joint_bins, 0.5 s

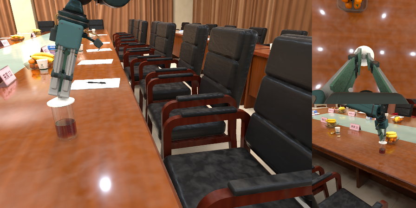R joints 88 63 108 0 71 0, 66 -1246 958, 1 -32 -95, -100 -3 0, 19. Torso joints 191. Camera 825 -1094 1172, -91 20 -36, 22 98 -2

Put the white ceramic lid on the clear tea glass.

128 128 128 129 128 128 92 128
